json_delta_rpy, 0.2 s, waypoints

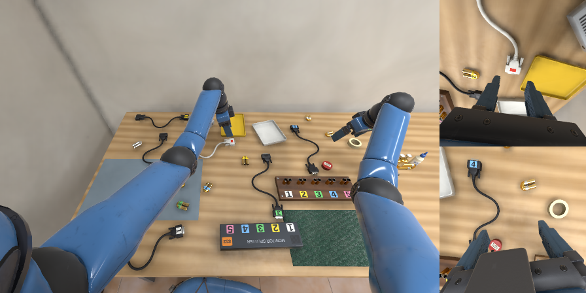R 730 -427 124, 32 13 -94, 39 -92 0, 94. L 727 61 92, 6 -28 -96, 98 22 0, 47. Base. Camera 108 11 688, 65 10 -75, 15 -99 0

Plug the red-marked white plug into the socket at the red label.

{"right": {"position": {"x": 0.1, "y": 0.0, "z": -0.4}}, "left": {"position": {"x": 0.3, "y": -0.1, "z": -3.5}, "rotation": {"roll": 0.0, "pitch": 0.1, "yaw": -0.1}}, "base": {"forward": 0.2, "left": -0.1, "turn_left": 0.0}}
